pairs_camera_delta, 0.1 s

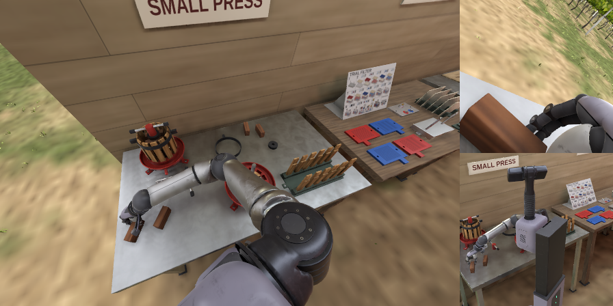R -386 285 628, -2 74 68, -99 -11 8, 23, tips 13 21 104, 20 56 105, 6 57 105, -8 34 53. Base. Head -40 52. Camera 711, 0 -61 -79

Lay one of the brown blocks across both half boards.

position x=+2 y=-17 z=-14 grip=-15 thumb thumb_x=+1 thumb_y=+16 thumb_z=-5 index index_x=-1 index_y=-9 index_z=-2 middle middle_x=+0 middle_y=-9 middle_z=-3 ring ring_x=+0 ring_y=+0 ring_z=-1 | base forward=+0 left=+0 turn_left=+0.0
